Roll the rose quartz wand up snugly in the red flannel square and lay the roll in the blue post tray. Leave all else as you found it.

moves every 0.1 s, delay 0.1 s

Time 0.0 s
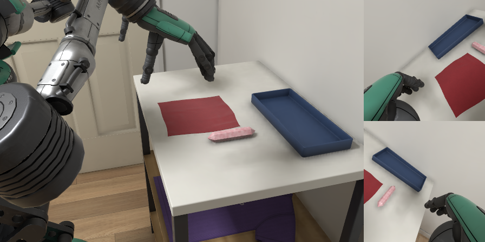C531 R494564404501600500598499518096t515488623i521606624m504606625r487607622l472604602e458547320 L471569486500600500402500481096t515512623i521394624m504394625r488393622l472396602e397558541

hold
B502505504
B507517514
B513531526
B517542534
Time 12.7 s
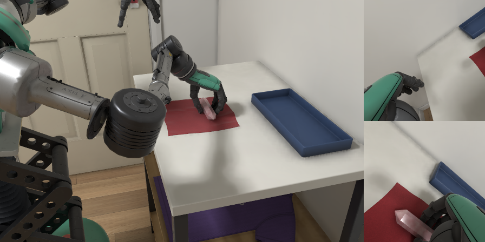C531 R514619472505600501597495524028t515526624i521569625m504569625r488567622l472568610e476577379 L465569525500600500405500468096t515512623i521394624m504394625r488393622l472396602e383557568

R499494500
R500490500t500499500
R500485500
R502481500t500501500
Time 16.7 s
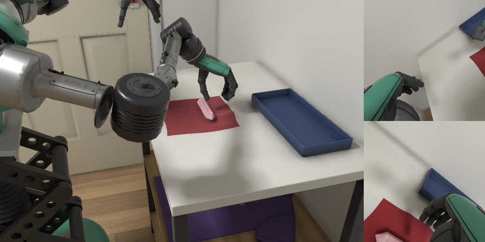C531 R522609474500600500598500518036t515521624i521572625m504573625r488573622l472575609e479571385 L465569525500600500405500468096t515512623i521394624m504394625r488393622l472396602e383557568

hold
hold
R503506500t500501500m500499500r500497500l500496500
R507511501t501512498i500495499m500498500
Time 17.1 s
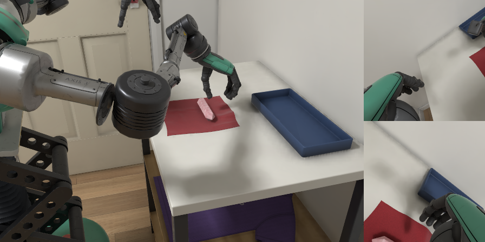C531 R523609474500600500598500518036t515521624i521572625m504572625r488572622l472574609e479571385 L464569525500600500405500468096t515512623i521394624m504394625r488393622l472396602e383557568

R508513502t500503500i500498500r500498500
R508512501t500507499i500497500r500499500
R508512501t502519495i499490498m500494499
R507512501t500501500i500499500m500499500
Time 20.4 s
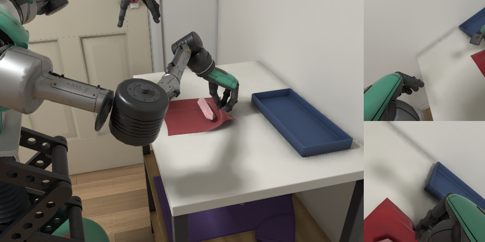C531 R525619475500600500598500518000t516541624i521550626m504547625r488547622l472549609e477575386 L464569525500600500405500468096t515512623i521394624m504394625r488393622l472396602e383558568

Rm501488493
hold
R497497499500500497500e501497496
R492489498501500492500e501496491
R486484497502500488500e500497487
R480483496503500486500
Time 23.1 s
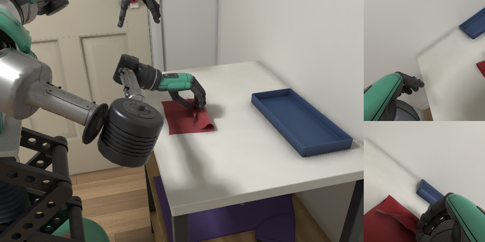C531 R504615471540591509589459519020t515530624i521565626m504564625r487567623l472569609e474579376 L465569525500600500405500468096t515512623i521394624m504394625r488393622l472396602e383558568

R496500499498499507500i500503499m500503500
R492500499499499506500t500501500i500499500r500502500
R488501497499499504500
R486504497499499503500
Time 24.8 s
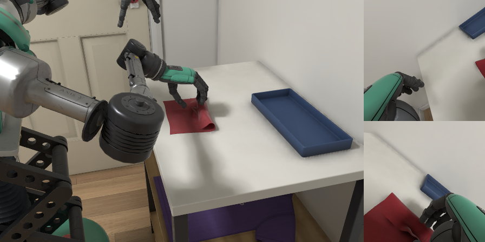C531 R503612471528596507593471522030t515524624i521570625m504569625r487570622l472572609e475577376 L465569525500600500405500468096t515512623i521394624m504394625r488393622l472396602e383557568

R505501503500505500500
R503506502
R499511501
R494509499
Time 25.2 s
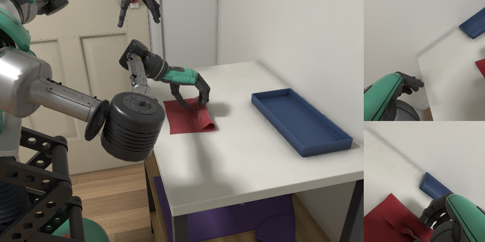C531 R504615472529596505594471518030t515524624i521570625m504570625r487570622l472572609e475578378 L465569525500600500405500468096t515512623i521394624m504394625r488393622l472396602e383557568

R488504498
R485506497
R487507497e500502500
R493497499e502497501
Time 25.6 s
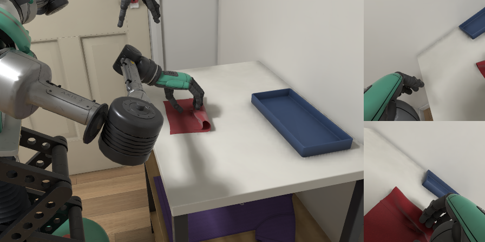C531 R499617471529596505594471518030t515524624i521570625m504569625r487570622l472572609e474580378 L464569525500600500405500468096t515512623i521394624m504394625r488393622l472396602e383558568

R500486500
R507486501
R512493501
R509503501
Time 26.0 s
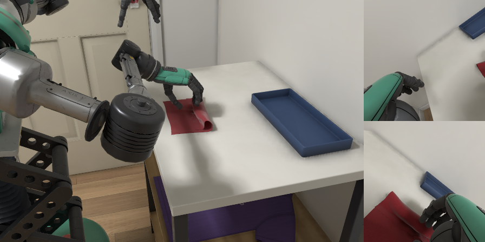C531 R502613471528596505594471518030t515524624i521570625m504569625r487570622l472572609e475578378 L464569525500600500405500468096t515512623i521394624m504394625r488393622l472396602e383558568

R502510500
R494509499
R488504498
R485506498
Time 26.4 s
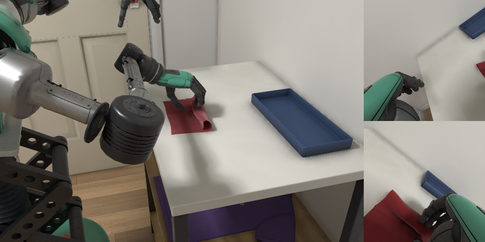C531 R500615471529596505594471518031t515524624i521570625m504570625r487570622l472572609e475579378 L464569525500600500405500468096t515512623i521394624m504394625r488393622l472396602e383558568

R486507498
R492497499e501498501
R500487500e503492502
R508486501
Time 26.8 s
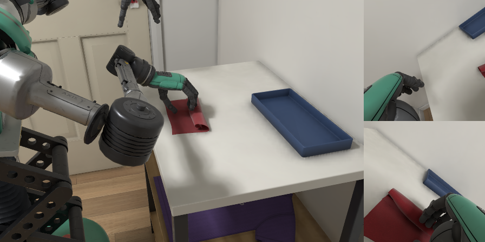C531 R497613471529596505594471518030t515524624i521569625m504569625r487570622l472572609e475579378 L465569525500600500405500468096t515512623i521394624m504394625r488393622l472396602e383558568

R512493502
R508504501
R502511500
R494509499
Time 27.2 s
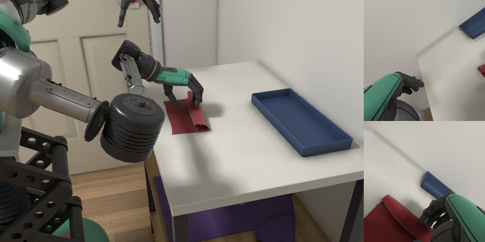C531 R500615471528596505594471518030t515524624i521569625m504569625r487570622l472572609e475579378 L465569525500600500405500468096t515512623i521394624m504394625r488393622l472396602e383557568

R488504498
R485506497
R486507497
R493498499i501500501
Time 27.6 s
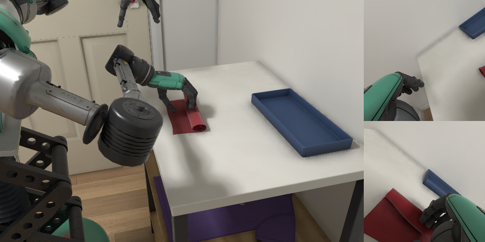C531 R494617470529596505594471518030t515524624i521569625m504569625r487570622l472572609e474581378 L465569525500600500405500468096t515512623i521394624m504394625r488393622l472396602e383558568

R500487501e504493502
R507486501
R511493501
R509504501
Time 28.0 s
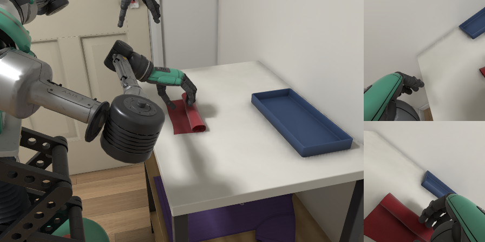C531 R497612470529596505594471518030t515524624i521569626m504569625r487570622l472572609e475579378 L464569525500600500405500468096t515512623i521394624m504394625r488393622l472396602e383558568

R503511500
R494509499
R488504498
R485507498i499499499
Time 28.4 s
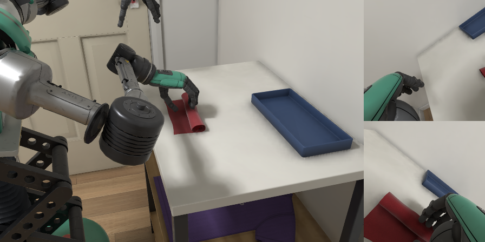C531 R495615470529595506594470518031t515524624i522571626m504570625r487570622l472572609e474580378 L464569525500600500405500468096t515512623i521394624m504394625r488393622l472396602e383558568

R486508498
R492500498i500497499
R500489500i500499500e503493502
R507486502
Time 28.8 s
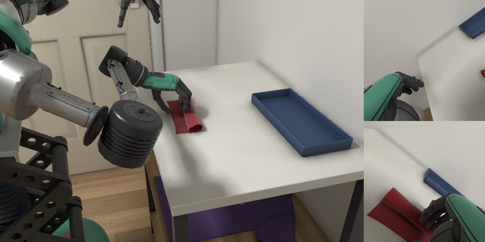C531 R492614470529596505594471518030t515524624i521569625m504569625r487570622l472572609e474580378 L465569525500600500405500468096t515512623i521394624m504394625r488393622l472396602e383558568

R511491502
R508496501i500501500
R503499500
hold
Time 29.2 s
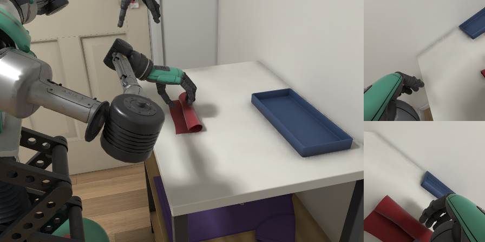C531 R495612470528596505594471518030t515524624i521569625m504569625r487570622l472572609e475579378 L465569525500600500405500468096t515512623i521394624m504394625r488393622l472396602e383558568

hold
R500507500
R499513500
R494510499
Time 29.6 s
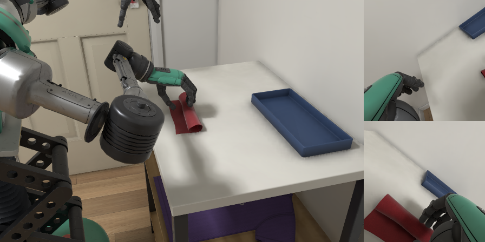C531 R495615470529596505594471518030t515524624i521570625m504569625r487570622l472572609e474580378 L465569525500600500405500468096t515512623i521394624m504394625r488393622l472396602e383558568

R488503498
R485506497
R486507498
R492499499i500500501
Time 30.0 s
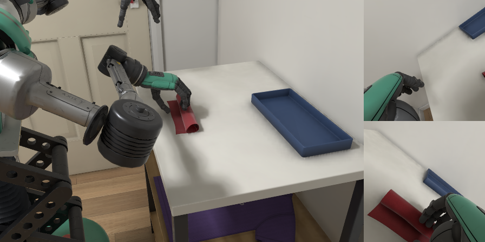C531 R490616470529595506594470518030t515524624i521569625m504569625r487570622l472572609e474582378 L464569525500600500405500468096t515512623i521394624m504394625r488393622l472396602e383558568

R500490500m500500501e503494502
R508487502e504491501
R511492502
R508503501
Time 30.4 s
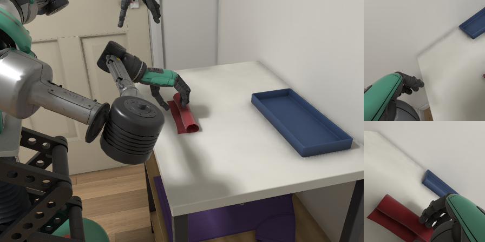C531 R492613470528596505594471518030t515524624i521569626m504569626r487570622l472572609e475580379 L465569525500600500405500468096t515512623i521394624m504394625r488393622l472396602e383558568

R502510500
R494509499
R488504498
R485507497m500499500
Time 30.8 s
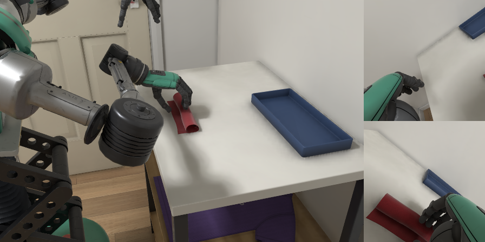C531 R491615470529595506594470518031t515524624i521570626m504570626r487570622l472572609e474581379 L464569525500600500405500468096t515512623i521394624m504394625r488393622l472396602e383558568

R486508497
R491501499i501498499m500498499
R501491500e503495503
R508487501e504491501
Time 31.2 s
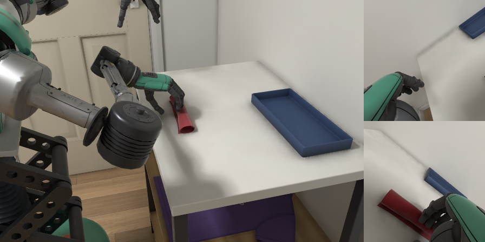C531 R488613469529596505594471518029t515524624i522568625m504568625r487570622l472572609e474581379 L465569525500600500405500468096t515512623i521394624m504394625r488393622l472396602e383558568

R511493502i500501500m500501500
R508503501
R502510500
R494509499
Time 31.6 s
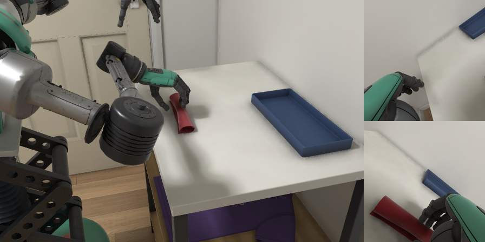C531 R490615470528596505594471518030t515524624i521569625m504569625r487570622l472572609e474581379 L465569525500600500405500468096t515512623i521394624m504394625r488393622l472396602e383558568

R488504498
R485506497
R485508498m500498501
R491501499i499498501
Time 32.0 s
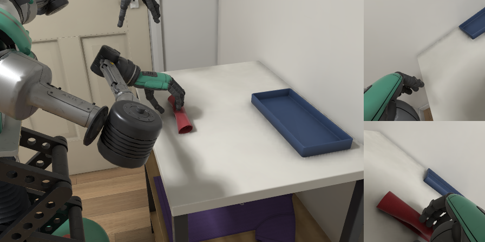C531 R485616469529595506594470518030t515524624i521569625m504570625r487570622l472572609e473583379 L464569525501600500405500468096t515512623i521394624m504394625r488393622l472396602e383558568

R501491500e503495502
R509487501e504491500
R512493501e502494499
R508503501i501500499e500499498
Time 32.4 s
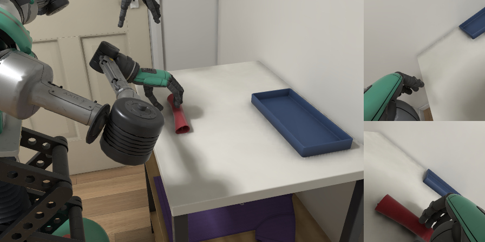C531 R488613469529596505594471518029t515524624i520569626m504569626r487570622l472572609e474581379 L465569525500600500405500468096t515512623i521394624m504394625r488393622l472396602e383558568

R501510500m500501499
R494509499
R488505498i500501500
R485506497
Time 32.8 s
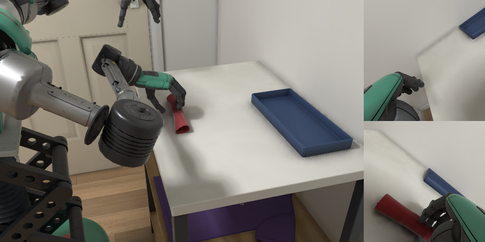C531 R486615469529595506594470518031t515524624i521570625m504571625r487570622l472572609e474582379 L464569525500600500405500468096t515512623i521394624m504394625r488393622l472396602e383558568

R485507498m500498501
R492501499
R500492500i500498500
R508488501
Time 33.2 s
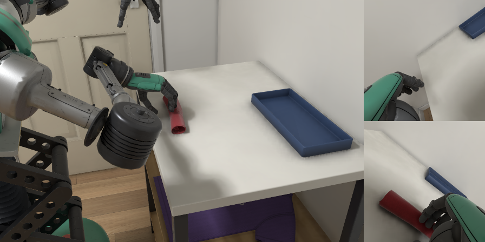C531 R483614469529596505594471518030t515524624i521569625m504569626r487570622l472572609e473583380 L465569525500600500405500468096t515512623i521394624m504394625r488393622l472396602e383558568

R511492501
R508503501e501496499
R502510500i500501500
R494509499
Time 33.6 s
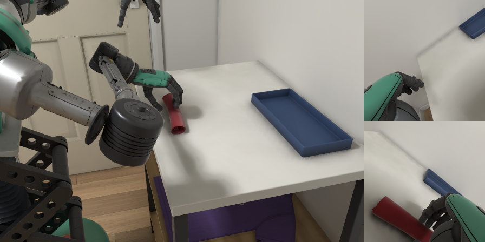C531 R486615469529596505594471518030t515524624i521569625m504569626r487570622l472572609e474582379 L465569525500600500405500468096t515512623i521394624m504394625r488393622l472396602e383558568

R488504498
R485506497
R486508498m500497499
R491501499
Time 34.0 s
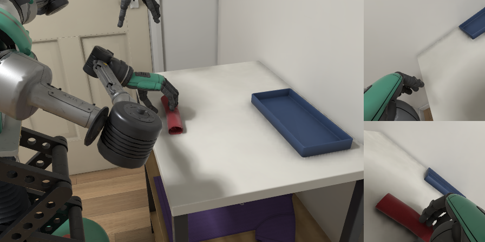C531 R481615468530595506594469518033t515524624i521571625m504574626r487570622l472572609e473583380 L464569525500600500405500468096t515512623i521394624m504394625r488393622l472396602e383558568

R498493500i500498500m501494499
R507490501m501494499
R511492501m500498500
R508496501m500501500
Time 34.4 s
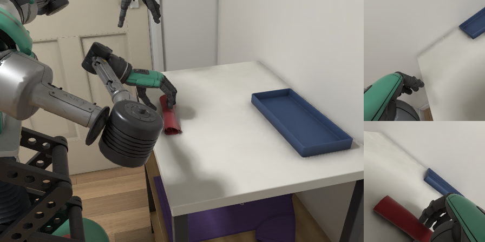C531 R483612469529596505594471518029t515524624i521569625m504568625r487570622l472572609e474583380 L465569525500600500405500468096t515512623i521394624m504394625r488393622l472396602e383558568

hold
Ri500501500
R500499500
Re502496501
hold
